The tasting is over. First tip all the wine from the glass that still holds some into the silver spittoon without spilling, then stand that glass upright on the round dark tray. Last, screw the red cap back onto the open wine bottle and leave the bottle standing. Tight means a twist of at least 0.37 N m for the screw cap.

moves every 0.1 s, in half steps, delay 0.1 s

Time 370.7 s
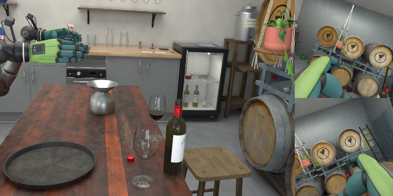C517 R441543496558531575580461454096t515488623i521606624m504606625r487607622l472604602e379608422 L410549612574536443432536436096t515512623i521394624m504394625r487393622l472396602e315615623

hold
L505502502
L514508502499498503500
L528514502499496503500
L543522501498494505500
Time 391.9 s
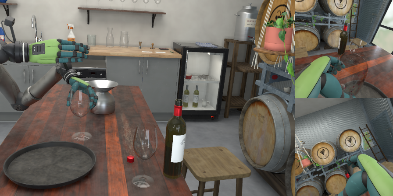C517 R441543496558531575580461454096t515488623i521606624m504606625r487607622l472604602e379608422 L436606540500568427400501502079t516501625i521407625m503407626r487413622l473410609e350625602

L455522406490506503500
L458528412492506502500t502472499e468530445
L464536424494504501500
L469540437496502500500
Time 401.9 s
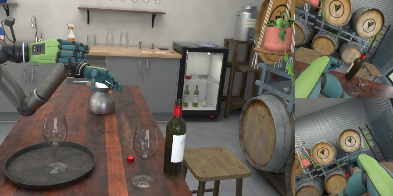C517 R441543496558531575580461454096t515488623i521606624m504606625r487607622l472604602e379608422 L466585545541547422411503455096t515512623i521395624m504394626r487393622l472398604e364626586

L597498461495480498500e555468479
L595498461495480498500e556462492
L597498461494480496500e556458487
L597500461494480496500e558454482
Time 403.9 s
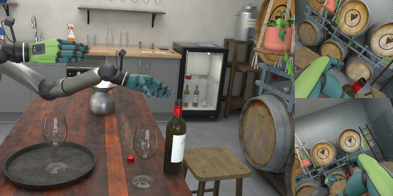C517 R441543496558531575580461454096t515488623i521606624m504606625r487607622l472604602e379608422 L517584526568537437432500427096t515512623i521395624m504394626r487393622l472398604e396599572

hold
hold
hold
hold
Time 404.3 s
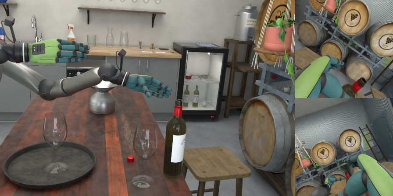C517 R441543496558531575580461454096t515488623i521606624m504606625r487607622l472604602e379608422 L517584526568537437432500427096t515512623i521395624m504394626r487393622l472398604e396599572

hold
hold
hold
hold
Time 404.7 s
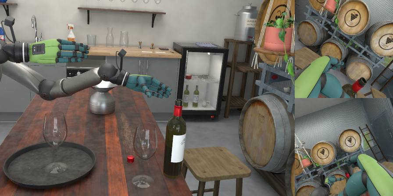C517 R441543496558531575580461454096t515488623i521606624m504606625r487607622l472604602e379608422 L517584526568537437432500427096t515512623i521395624m504394626r487393622l472398604e396599572

hold
hold
hold
hold
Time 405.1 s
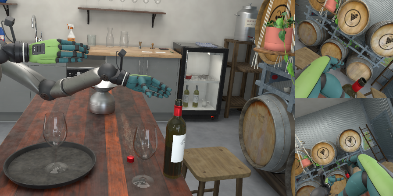C517 R441543496558531575580461454096t515488623i521606624m504606625r487607622l472604602e379608422 L517584526568537437432500427096t515512623i521395624m504394626r487393622l472398604e396599572

hold
hold
hold
hold
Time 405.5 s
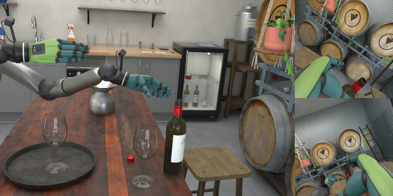C517 R441543496558531575580461454096t515488623i521606624m504606625r487607622l472604602e379608422 L517584526568537437432500427096t515512623i521395624m504394626r487393622l472398604e396599572

hold
hold
hold
hold
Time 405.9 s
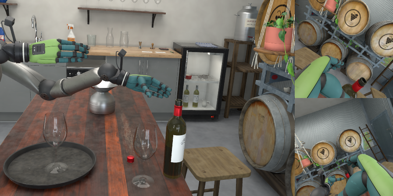C517 R441543496558531575580461454096t515488623i521606624m504606625r487607622l472604602e379608422 L517584526568537437432500427096t515512623i521395624m504394626r487393622l472398604e396599572

hold
hold
hold
hold
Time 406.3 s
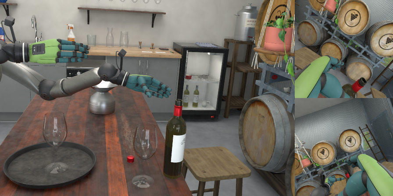C517 R441543496558531575580461454096t515488623i521606624m504606625r487607622l472604602e379608422 L517584526568537437432500427096t515512623i521395624m504394626r487393622l472398604e396599572

hold
hold
hold
hold
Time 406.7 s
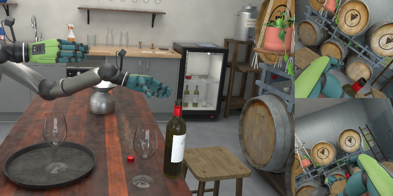C517 R441543496558531575580461454096t515488623i521606624m504606625r487607622l472604602e379608422 L517584526568537437432500427096t515512623i521395624m504394626r487393622l472398604e396599572

hold
hold
hold
hold
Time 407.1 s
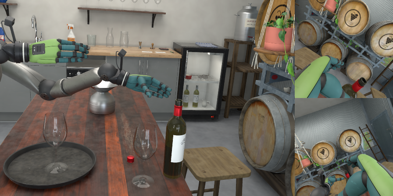C517 R441543496558531575580461454096t515488623i521606624m504606625r487607622l472604602e379608422 L517584526568537437432500427096t515512623i521395624m504394626r487393622l472398604e396599572

hold
hold
hold
hold
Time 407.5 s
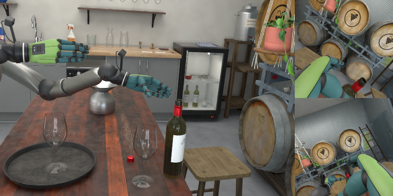C517 R441543496558531575580461454096t515488623i521606624m504606625r487607622l472604602e379608422 L517584526568537437432500427096t515512623i521395624m504394626r487393622l472398604e396599572

hold
L505504493t500499501i500502501m500501500r500502500l500503501
L513508487t500493501i500507501m500507499r500507500l500507503
L524516477t500489501i500512501m500511500r500511500l500510504
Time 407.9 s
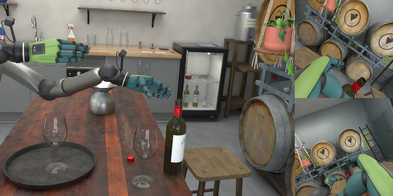C517 R441543496558531575580461454096t515488623i521606624m504606625r487607622l472604602e379608422 L518584525568537436432500427096t515511623i521396625m504395626r487395622l473402606e396599571

L533522468t500485501i500512500m500511500r500511500
L542526459t499491500i500507500r500506500l499497499
L549528455t500492501i500502501r500506500l499497499
L545528455t500498500i500501500m500502500r500501500l499498500
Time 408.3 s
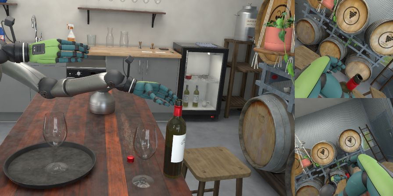C517 R441543496558531575580461454096t515488623i521606624m504606625r487607622l472604602e379608422 L526589518568537436431500427073t515496624i521410626m504407625r487407622l473410609e399595564

L537522461t500499500i500503500m500505500r500504500e522446455
L529516472i500501499e519446466
L520510481t500497500m500501500e513458473
L512508487t500486499i500505500m500502499e508470480
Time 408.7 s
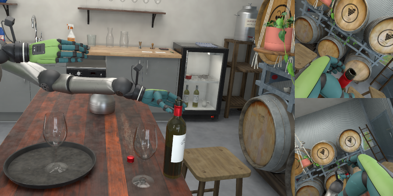C517 R441543496558531575580461454096t515488623i521606624m504606625r487607622l472604602e379608422 L533594511568537436432500427068t515494625i521411625m504412625r487411622l472410609e404583553

L507504492t500498500i500502500m500501500e506480490
Lt500504500
Lt500508500i500498500
hold
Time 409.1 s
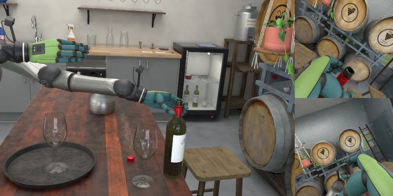C517 R441543496558531575580461454096t515488623i521606624m504606625r487607622l472604602e379608422 L535595509568537437432500427064t515491625i521413625m504412625r487411622l472410609e405579550

hold
hold
hold
hold
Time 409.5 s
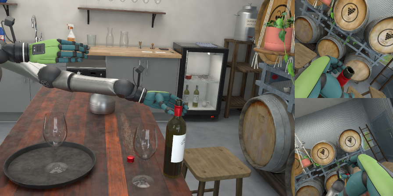C517 R441543496558531575580461454096t515488623i521606624m504606625r487607622l472604602e379608422 L535595509568537437432500427067t515494624i521412626m504412625r487411622l472410609e405579550

hold
hold
Lt500497500i500502500m500502500r500502500l500503500
Lt500495500i500504500m500505500r500504500l500506500
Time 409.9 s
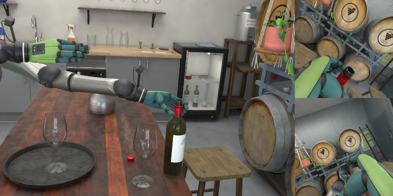C517 R441543496558531575580461454096t515488623i521606624m504606625r487607622l472604602e379608422 L535595509568537437432500427066t515493624i521413626m504413625r487412622l472411609e405579550

Lt500495500i500504500m500505500r500505500l500506500
Lt500495500i500505500m500505500r500505500l500506500
Lt500496500i500505500m500505500r500505500l500506500
Lt500496500i500505500m500505500r500505500l500506500
